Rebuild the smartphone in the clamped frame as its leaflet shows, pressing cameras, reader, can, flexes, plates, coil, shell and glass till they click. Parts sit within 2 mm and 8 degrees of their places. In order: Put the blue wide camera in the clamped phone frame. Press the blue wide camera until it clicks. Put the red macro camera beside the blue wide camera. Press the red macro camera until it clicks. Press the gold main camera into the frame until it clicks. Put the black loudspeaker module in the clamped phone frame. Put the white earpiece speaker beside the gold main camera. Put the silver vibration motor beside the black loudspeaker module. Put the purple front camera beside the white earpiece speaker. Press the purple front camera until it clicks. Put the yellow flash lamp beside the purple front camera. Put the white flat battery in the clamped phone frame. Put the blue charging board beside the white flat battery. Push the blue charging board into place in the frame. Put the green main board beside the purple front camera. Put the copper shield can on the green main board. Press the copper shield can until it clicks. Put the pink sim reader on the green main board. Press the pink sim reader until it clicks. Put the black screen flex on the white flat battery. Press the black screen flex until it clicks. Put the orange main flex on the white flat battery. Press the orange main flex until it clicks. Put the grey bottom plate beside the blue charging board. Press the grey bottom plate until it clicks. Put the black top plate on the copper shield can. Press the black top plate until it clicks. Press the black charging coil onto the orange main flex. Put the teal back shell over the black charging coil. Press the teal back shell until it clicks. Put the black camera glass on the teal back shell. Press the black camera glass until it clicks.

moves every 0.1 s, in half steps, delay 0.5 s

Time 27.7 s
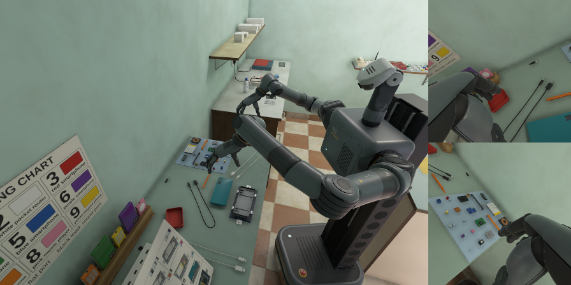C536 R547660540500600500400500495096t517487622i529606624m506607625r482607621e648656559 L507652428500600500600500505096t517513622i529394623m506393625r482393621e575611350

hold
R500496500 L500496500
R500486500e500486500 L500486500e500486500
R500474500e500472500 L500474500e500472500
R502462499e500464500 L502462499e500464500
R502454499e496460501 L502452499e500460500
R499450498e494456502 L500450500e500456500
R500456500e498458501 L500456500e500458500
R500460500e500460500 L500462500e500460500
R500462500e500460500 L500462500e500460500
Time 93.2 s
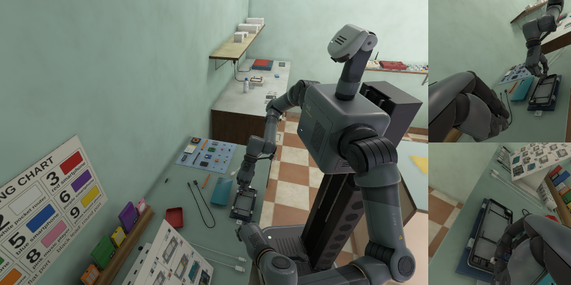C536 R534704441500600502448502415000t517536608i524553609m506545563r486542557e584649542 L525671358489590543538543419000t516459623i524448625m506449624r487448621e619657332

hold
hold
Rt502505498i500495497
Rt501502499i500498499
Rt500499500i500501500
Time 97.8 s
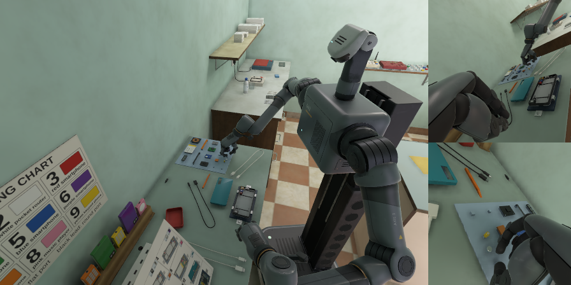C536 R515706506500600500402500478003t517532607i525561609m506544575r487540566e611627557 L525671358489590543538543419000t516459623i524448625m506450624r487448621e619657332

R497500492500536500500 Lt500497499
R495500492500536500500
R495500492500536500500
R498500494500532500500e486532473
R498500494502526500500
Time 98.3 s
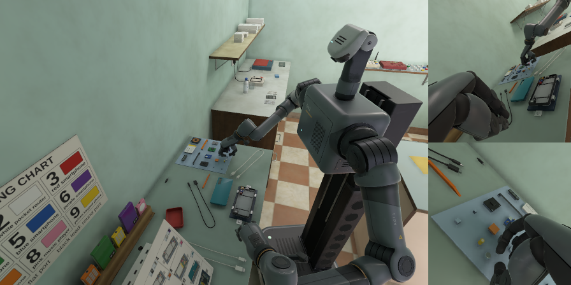C536 R514706504500600500401500517003t517532607i525561609m506544575r487540566e614645547 L525671358489590543538543419000t516459623i524448625m506450624r487448621e619657332

R498502498502514500500
hold
R500500500
hold
hold
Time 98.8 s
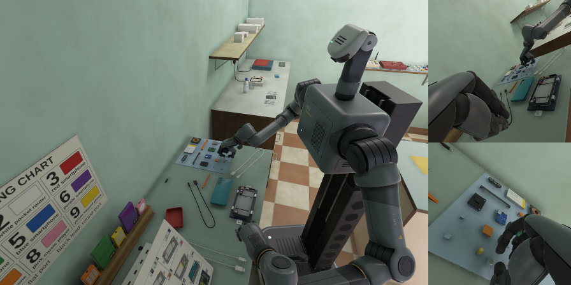C536 R513706502500600500412500548003t517532607i525561609m506544575r487540566e612655538 L525671358489590543539543419000t516459623i524448625m506449624r487448621e619657332

R500508500
R500516500 Lt500498499i500502500
R500518500
R500516500
R500510500
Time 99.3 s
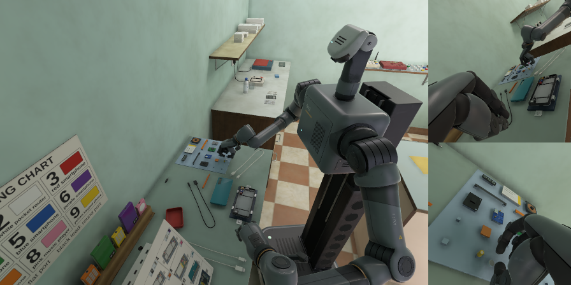C536 R513706502500600501414500551003t517532607i525561609m506544575r487540566e611656538 L525671358489590543538543419000t516459623i524448625m506449624r487448621e619657332

Lt501497499i500502499
hold
Li500502499
Rt501502500i500497500
Rt500504500i499495500
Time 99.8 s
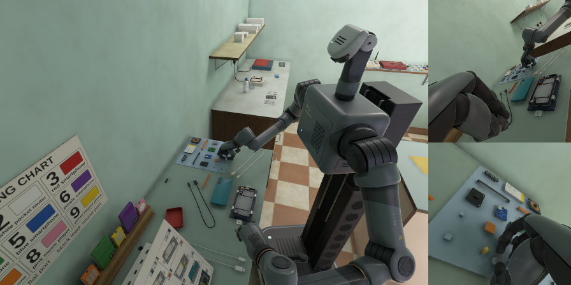C536 R513710502500600501414500551003t517532607i525561609m506544575r487540566e611657537 L525671358489590543538543419000t516459623i524448625m506450624r487448621e619657332

Rt500504500i499495500
Rt500503500i500495500
Rt500503500i499495500
Rt500500499i500498499
Rt501502498i500497497m500500499r500500499
Rt501505497i500495496m500500497r500500497
R500498500t501506497
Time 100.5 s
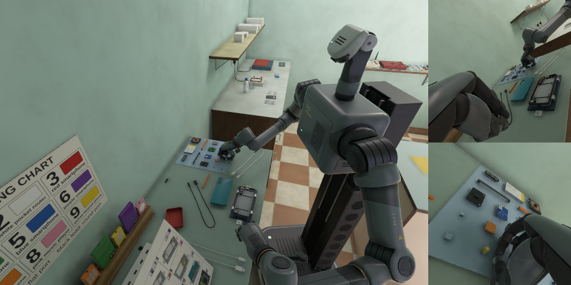C536 R513710502500600501414500551000t517536608i525556609m506544575r487540566e612657537 L525671358489590543538543419000t516459623i524448625m506449624r487448621e619657332

R500488500t501507497i499494497m500500497r500500497
R502474498m500500497r500500497
R503464480m500500497r500500497
R503460456m500500497r500500497
R505474426500500502500e470524472
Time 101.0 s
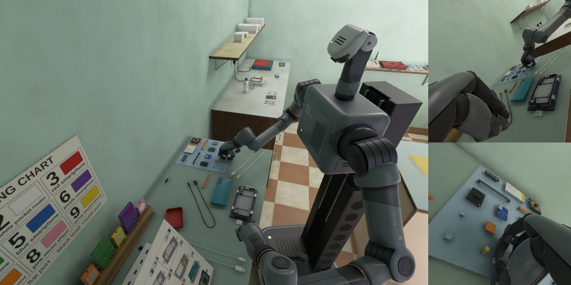C536 R513710502500600501414500551000t517535608i525554609m506544573r487540564e612657537 L525671358489590543538543419000t516459623i524448625m506449624r487448621e619657332

R508490401m500500497r500501497e463534458
R509498391502500502500e460540444
R511498389502500504500m500500497e462538436
R511498391m500501498r500501499e464534434
R511498391500500502500e461532430
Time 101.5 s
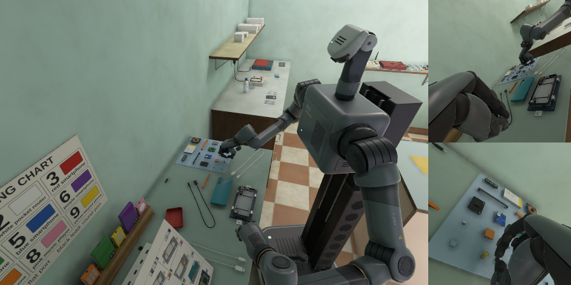C536 R514702495499600501414499551000t517535608i525554609m506544568r487540560e608659534 L525671359489590543538543419000t516459623i524448625m506449624r487448621e619657332

R509498391500500502500e463526426
R509500391500500502500e465520422
R509500391500500502500e467516420
R511498391500500504500e469512418
R511498391e471506416
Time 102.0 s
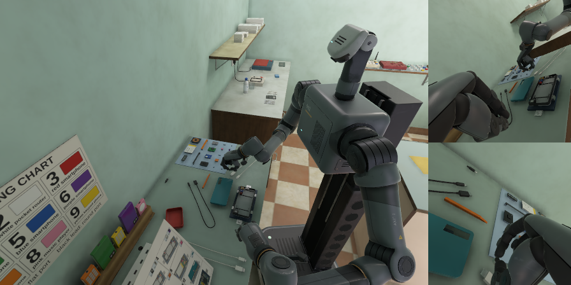C536 R516701468497600502414496551000t517535608i525554609m506544564r487541557e599668520 L525671358489590543538543419000t516459623i524448625m506449624r487448621e619657332

R509498393500500502500e475500417
R508500405500500502500e479494425
R507504423500500502500
R505512450
R502516476
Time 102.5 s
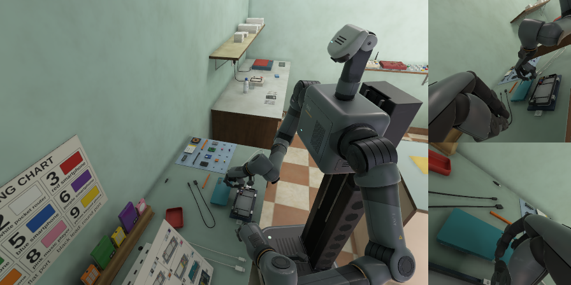C536 R519701438494600503415493552000t517535608i525554609m506545564r487542557e590673498 L525671358489590543539543419000t516459623i524448625m506449624r487448621e619657332

R502512494498498500500
hold
hold
hold
R500504502496500502500
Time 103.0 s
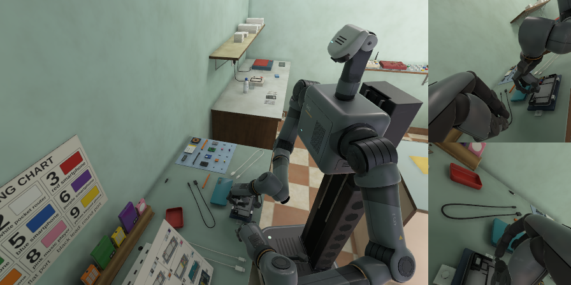C536 R521702414492600504415491552000t517535608i525554609m506545564r487542557e584672479 L525671358489590543538543419000t516459623i524448625m506449624r487448621e619657332

R498508502494500504500
R498510502496500502500
R500510502
R500508500
hold
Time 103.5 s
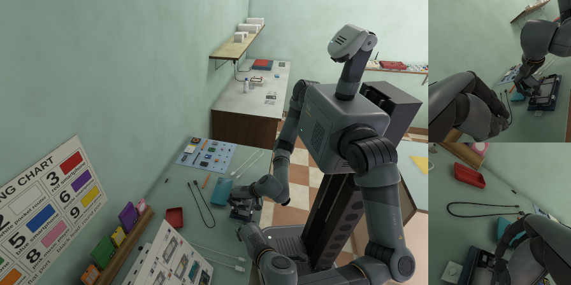C536 R521704414492600503415491551000t517535608i525554609m506545564r487542557e585672480 L525671358489590543538543419000t516459623i524448625m506449624r487448621e619657332

R500502500
R500502500
hold
hold
Rt501505498i500495498r500501500
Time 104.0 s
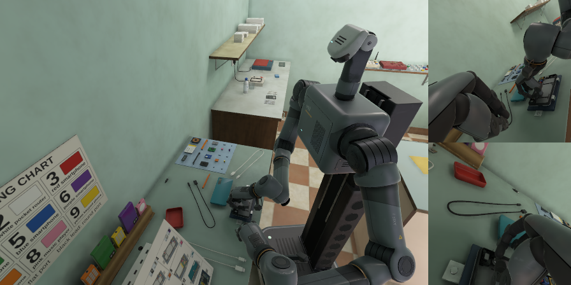C536 R521706414491600501415491551000t517535608i525554609m506545564r487542557e586672481 L525671358489590543538543419000t516459623i524448625m506449624r487448621e619657332

Rt500502499i500498499r500501500
Rt500499500i500501500r500499500
Rt500498500i500502500r500499500
Rt500497500i500503500
Rt500496500i500506500m500500502r500500502
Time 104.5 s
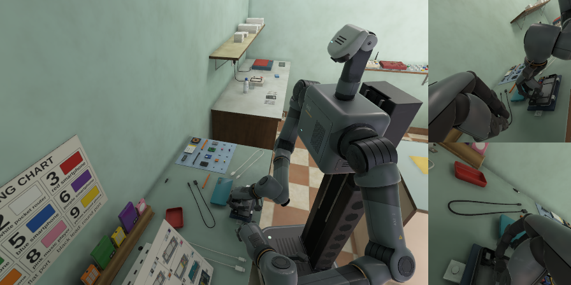C536 R521707414491600501415491551000t517535608i525554609m506545564r487542557e586672481 L525671358489590543538543419000t516459623i524448625m506449624r487448621e619657332

Rt500498500i500506500
hold
Rt500501500i500501500m500499504r500499504
R500488500m500500506r500499505
R500474500m500500506r500499505
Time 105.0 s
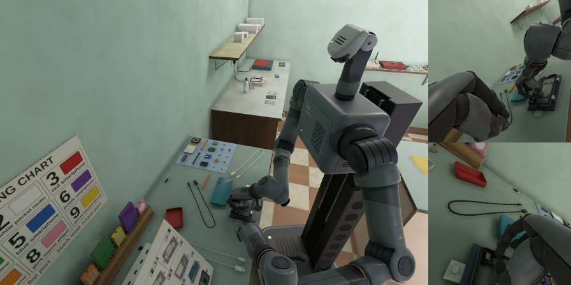C536 R521707414490600501415491551001t517533608i525557609m506545564r487542557e586672481 L525671358489590543538543419000t516459623i524448625m506449624r487448621e619657332

R500454500m500500505r500499504
R500436502
R500428500m500500502r500500502e483494491
R500434500e470492494
R500450500e468492498
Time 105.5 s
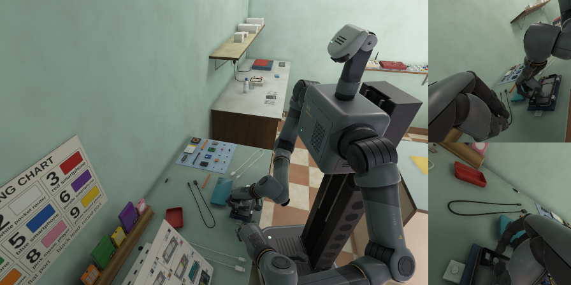C536 R521705414491600501415491551004t517532608i525561609m506544570r487541563e586672481 L525671358489590543538543419000t516459623i524448625m506449624r487448621e619657332

R500468502e476492500
R500482502e488496501
R502494500
hold
hold
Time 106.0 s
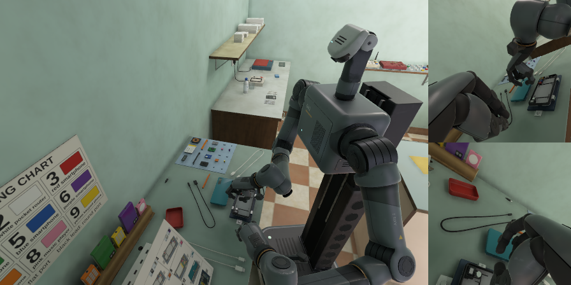C536 R521689414490600500415491551004t517532608i525561609m506544574r487540566e582671479 L525671358489590543538544419000t516459623i524448625m506449624r487448621e619657332

R498494500
R498482500e507500490
R500470500e523502477
R502472500e521502477
Re509502489
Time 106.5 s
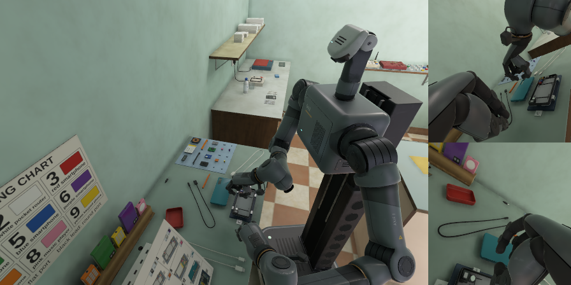C536 R521685414490600501415491551004t517532608i525561609m506544575r487540567e579670479 L525671358489590543538543419000t516459623i524448625m506449624r487448621e619657332

hold
hold
hold
R500498500
hold
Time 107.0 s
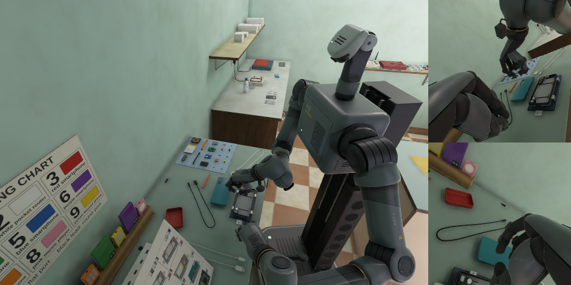C536 R521680414491600501415492551004t517532608i525561609m506544575r487540567e582670475 L525671358489590543538543419000t516459623i524448625m506449624r487448621e619657332

hold
hold
hold
hold
hold
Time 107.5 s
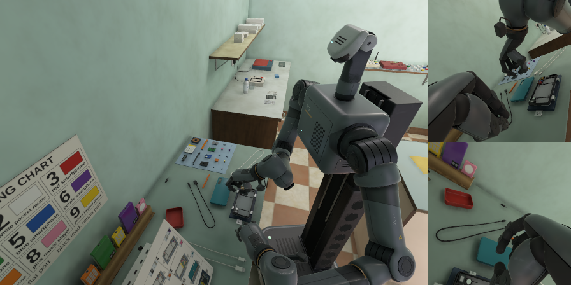C536 R521679414491600501415492551004t517532608i525561609m506544575r487540567e582670474 L525671358489590543538543419000t516459623i524448625m506449624r487448621e619657332

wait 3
R499502512500492500500e494502524
R500506526500482500500e493506549
R499510540500474498500
R499510550500468498500
R500510556500464498500
R498512558502464498500
R498512558502464498500
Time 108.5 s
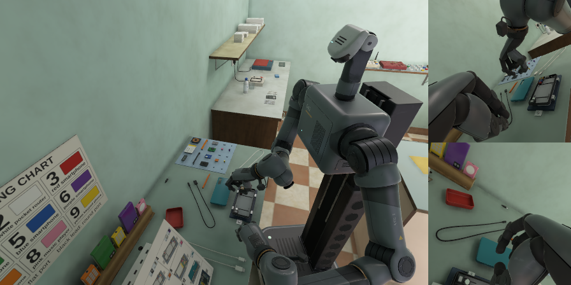C536 R520679415490600500412491548004t517532608i525561609m506544575r487540567e581671477 L525671358489590543538544419000t516459623i524448625m506449624r487448621e619657332

R498512560500464498500
R498512564500466498500e522476599
R498514566500466498500
R496514568502464498500
R497514570502464498500
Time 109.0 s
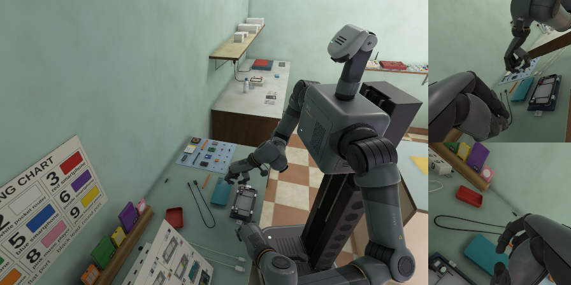C536 R520683431493600498401493514004t517532608i525561609m506544575r487540567e585671503 L525671358489590543538544419000t516459623i524448625m506449624r487448621e619657332

R497516576500466498500
R497516582500466498500
R498518588502466500500e534410592
R498520594502466500500e530396586
R496522600502466498500
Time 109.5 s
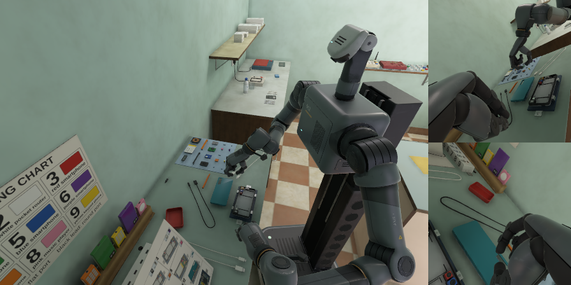C536 R519687450496600497402496479004t517532608i525561609m506544575r487540567e593662530 L525671358489590543538544419000t516459623i524448625m506449624r487448621e619657332

R497522604502468498500
R497522604502468500500
R496522600500470500500
R498518590500474498500
R497516578502476498500
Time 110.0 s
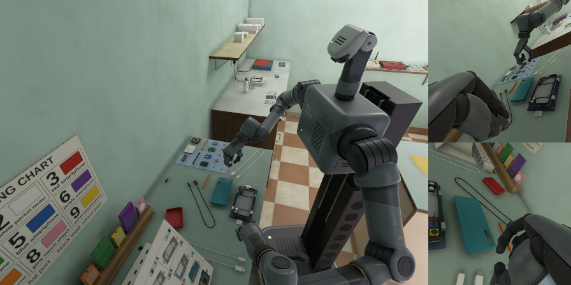C536 R519692475498600498414497448004t517532608i525561609m506544575r487540567e602636554 L525671359489590543538544419000t516459623i524448625m506449624r487448621e619658332

R497514574502478500500
R497514572502482500500e484460497
R498514568502482498500e502498500
R502514558500480498500
R501514548500480498500
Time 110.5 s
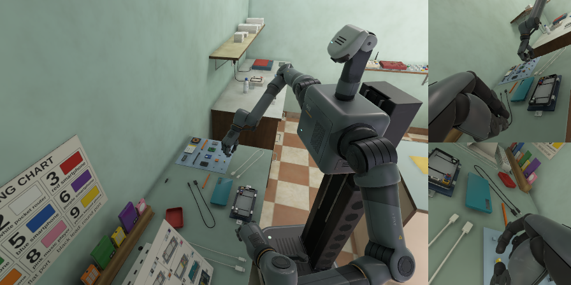C536 R518697501499600499432499427004t517532608i525561609m506544575r487540567e597602562 L525671359489590543538543419000t516459623i524448625m506449624r487448621e619657332

R500516532500486500500
R499520518
R501516508
hold
hold
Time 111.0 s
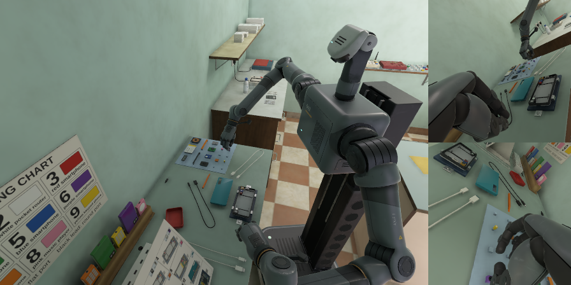C536 R517700518499600500444499417004t517532608i525561609m506544575r487540567e596599562 L525671359489590543539543419000t516459623i524448625m506449624r487448621e619657332

R500508500502500500500
R500514498
R500516498502500500500
R500516500
R500510500
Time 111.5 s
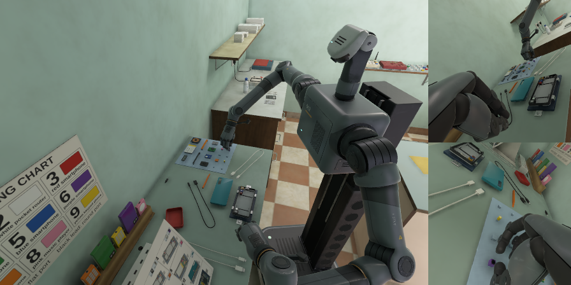C536 R517704521499600499448499415004t517532608i525561609m506544575r487540567e597604562 L525671359489590543538543419000t516459623i524448625m506449624r487448621e619657332

hold
hold
Rt501502500i500497500
Rt500505500i499495500
Ri499494500
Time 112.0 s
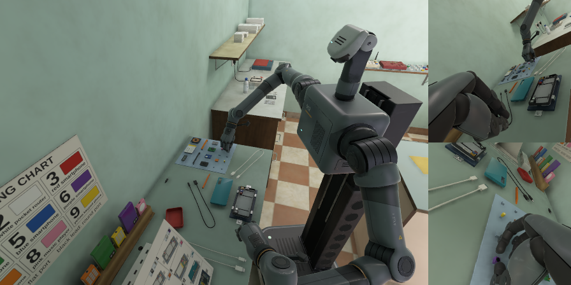C536 R517708521500600501448501415004t517532608i525561609m506544575r487540567e596607562 L525671358489590543538543419000t516459623i524448625m506449624r487448621e619657332

Rt500504500i499494500
Rt500499500
Rt501501499i500498498
Rt501504497i500496496m500500497r500500497
Ri500497497
R500498500i500496498m500500497r500500497
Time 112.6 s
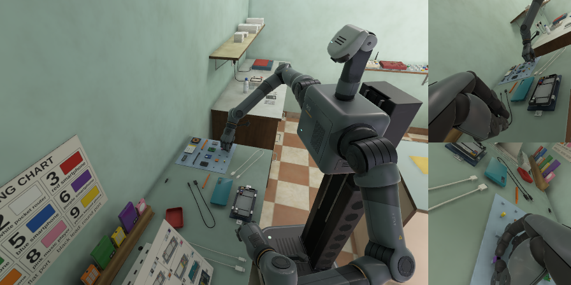C536 R517708521500600501448501415000t517536608i525556610m506544575r487540567e596607562 L525671358489590543538543419000t516459623i524448625m506449624r487448621e619657332

R500488500t501505498i500495498m500500497r500500497
R498476494m500500497r500500497
R494472470t501506498i499494497m500500497r500500497
R490472445
R485482419t501507497m500500497r500501497
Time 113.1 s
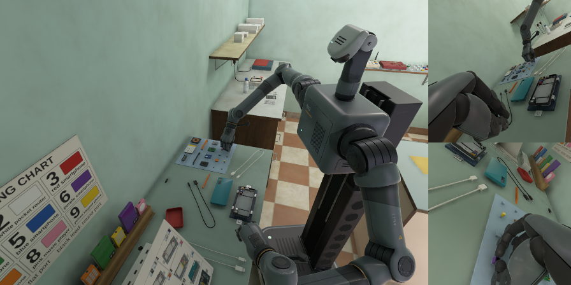C536 R517707521500600501448501415000t517536607i525555609m506544572r487540564e596607562 L525671358489590543538543419000t516459623i524448625m506449624r487448621e619657332

R482492401
R483494393
R487494393m500500497r500501499
R495496392
R507496393
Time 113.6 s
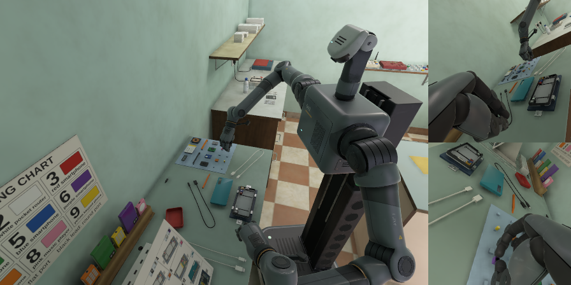C536 R515701510500600501448501415000t517536608i525555609m506544567r487541559e594605561 L525671358489590543538543419000t516459623i524448625m506449624r487448621e619657332

R521498396
R535498398
R548498405500500500500
R558500412
R567502416
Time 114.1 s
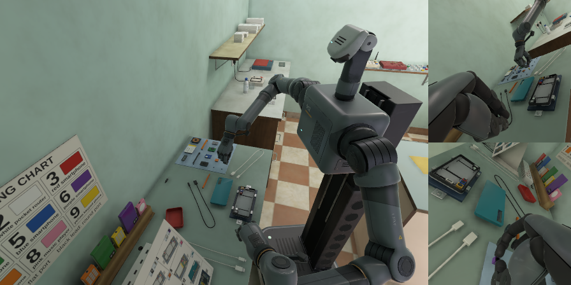C536 R512700483500600501448501415000t517536608i525555609m506544564r487542557e589621558 L525671359489590543539543419000t516459623i524448625m506449624r487448621e619657332

R567502420498500500500
R559502428
R550504441
R534512464
R517518483
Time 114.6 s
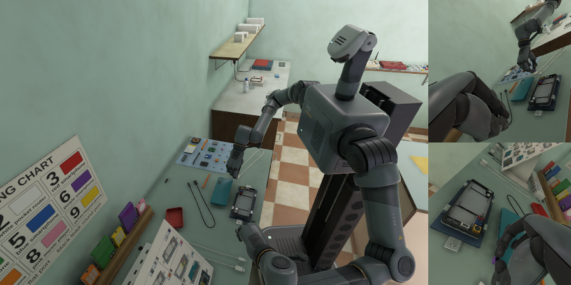C536 R525700456500600501448501415000t517536608i525555609m506544563r487542557e588640550 L525671358489590543539543419000t516459623i524448625m506449624r487448621e619657332

R506514494
hold
hold
hold
hold
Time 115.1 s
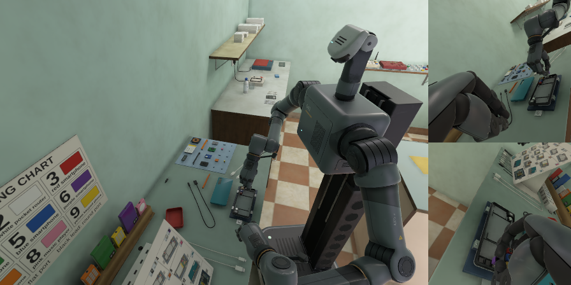C536 R538702441500600501448501415000t517536608i525555610m506544563r487542557e592653540 L525671358489590543538543419000t516459623i524448625m506449624r487448621e619657332

R500502500500498504500
R500504500498496506500
R500506502498496504500
R500508502498498502500
R500508500
R500508500
hold
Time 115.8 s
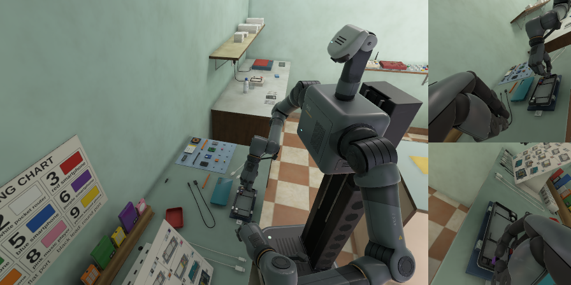C536 R538704440499600500449500414000t517536608i525555610m506544563r487542557e594654540 L525671358489590543538543419000t516459623i524448625m506449624r487448621e619657332

R500502500
hold
hold
hold
R500500500t501503498i500497498
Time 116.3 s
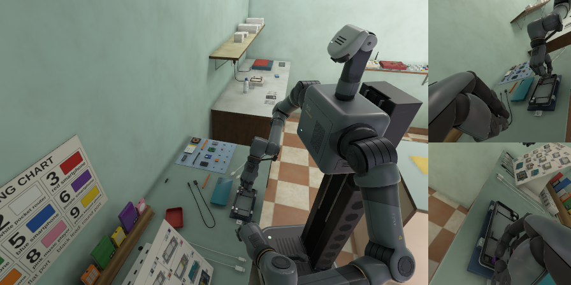C536 R538706440497600499450498414000t517536608i525555610m506544563r487542557e594654540 L525671358489590543538543419000t516459623i524448625m506449624r487448621e619657332

Rt501500500i500499500
Rt500499500i500501500
Rt500498500i500502500
Rt499497500i500503500
Rt500496500i501506500m500499505r500499504
Rt500498500i500504500m500499507r500498506
Rm500500508r500498506
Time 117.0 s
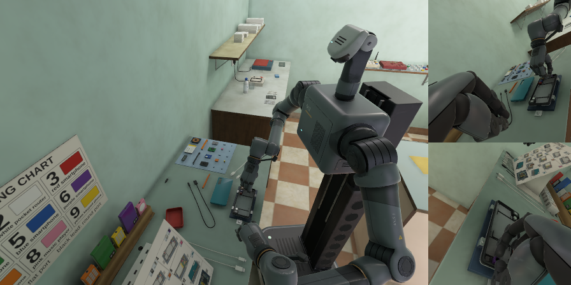C536 R538706440497600499450498414000t517535608i525555610m506544563r487542557e594654540 L525671358489590543538543419000t516459623i524448625m506449624r487448621e619657332

Rm500501506r500499505
Rm500501504
R500496500r500500502
R500490500m500500501
R500490500m500500501
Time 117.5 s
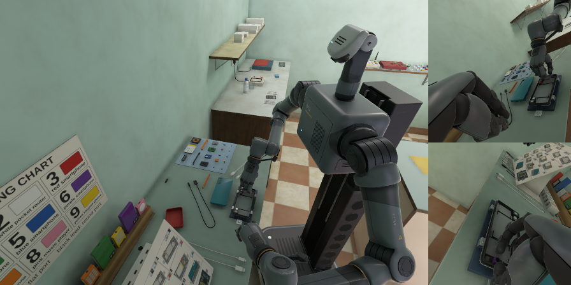C536 R538706440497600499450498414003t517532608i525560609m506543569r487540562e594654540 L525671358489590543538543419000t516459623i524448625m506449624r487448621e619657332

hold
R500498500
hold
hold
R500500500502496498500t501505500i500494499
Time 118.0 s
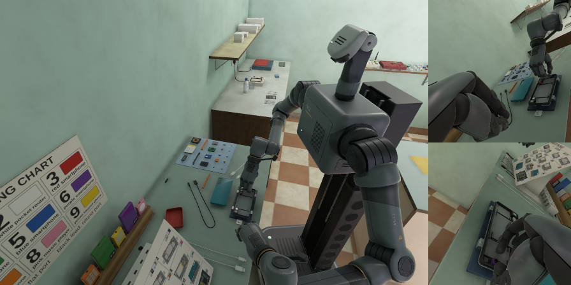C536 R538705440497600499450498414004t517532608i525560609m506544574r487540566e594654540 L525671358489590543538543419000t516459623i524448625m506449624r487448621e619657332

R500502500504492496500
R498504500i499495500
R498508500500498498500t500503500i500495500
R502512500t500503500i500495500
R502516500t500503500
R502520502t500503501i500499500
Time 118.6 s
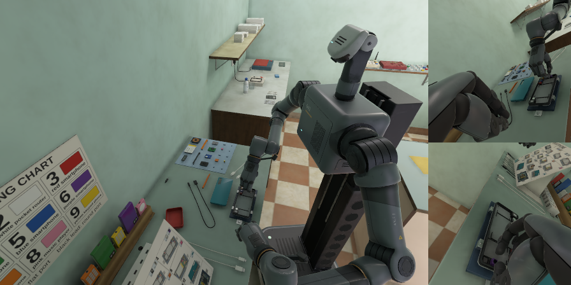C536 R538704440498600500452499413000t517534608i525557609m506544575r487540566e593654540 L525671358489590543538543419000t516459623i524448625m506449624r487448621e619657332

R500524502
R500526502
R500522502
R500510502
R500496502
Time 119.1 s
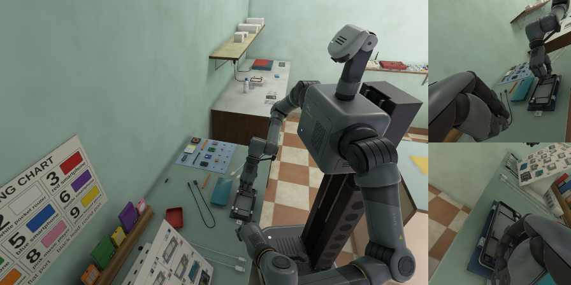C536 R538706440499600500453499412000t517539607i524551609m506544575r487540566e591653540 L525671359489590543538543419000t516459623i524448625m506449624r487448621e619657332

R500488500t500502501
R500484500t500500499i500497498
R502486500t501503498i500495497m500500498r500501499
Rt501506497i499493496m500500497r500500497
Rm500500497r500500497
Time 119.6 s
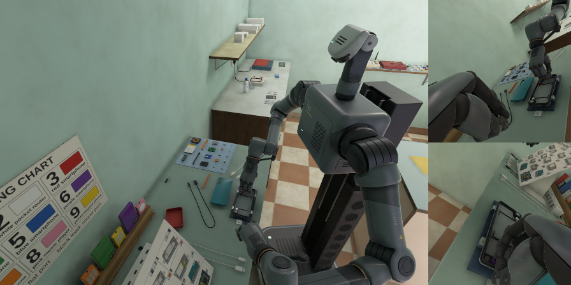C536 R538706440500600500453500412000t517540607i524552609m506544575r487540566e591653540 L525672358489590543539543419000t516459623i524448625m506449624r487448621e619658332

Rm500500497r500500497
Rm500500497r500500498
R498490504t501502498i500498498m500500499r500500499
R497480510t501495500i501506500m500500503r500500503
R484482529500502500500t500491501i501511501m500500505r500500505
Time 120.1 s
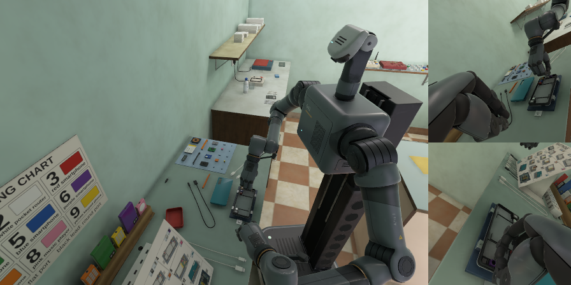C536 R538703440500600501453500412000t517541607i524550608m506544572r487540564e591653540 L525671358489590543538543419000t516459623i524448625m506449624r487448621e619657332

R471490552t500492501i501510501
R461498573500502500500m500500502
R455502585500504500500t500499500i500501500
R452504589
R452504589500504500500
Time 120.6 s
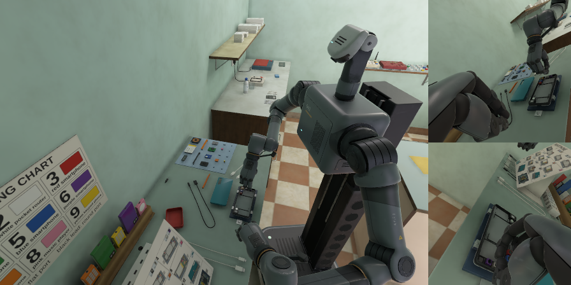C536 R537700443499600501453500412000t517536607i525556609m506544573r487540565e590650543 L525671358489590543538544419000t516459623i524448625m506449624r487448621e619657332

R450502591
R452502591502504500500
R452502589
R452504587500502500500
R457504577500504500500
